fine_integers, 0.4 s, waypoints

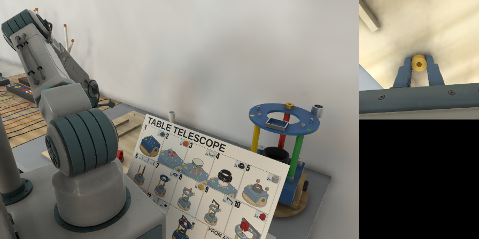R 266 514 23, 0 0 -100, -20 -98 0, 23. Base. Camera -87 -481 619, 56 69 -45, 78 -63 1
26570,51443,2327,31261,-3097,44,2323,0,0,0

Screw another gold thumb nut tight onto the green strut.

34271,41704,10065,31317,-1991,33,1510,-3,0,-3
